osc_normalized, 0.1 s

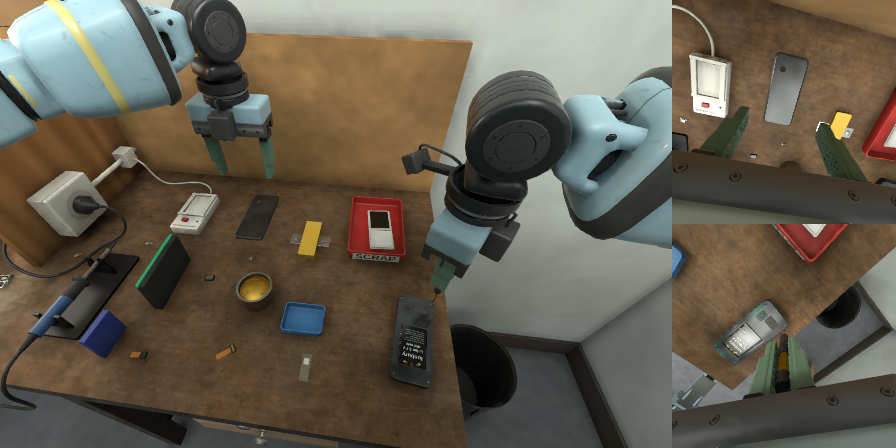R 479 -100 89, -1 1 -100, 85 -53 -1, 12. L 641 226 117, -1 0 -100, 1 -100 0, 76. Base. Head 8 45. Camera 236 11 411, 70 10 -71, 14 -99 0

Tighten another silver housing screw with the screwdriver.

[0.003, 0.003, -0.035, 0.000, 0.000, -0.017, 1.00, 0.000, 0.000, 0.000, 0.000, 0.000, 0.000, -0.39, 0.000, 0.000, 0.000, 0.000, 0.000]
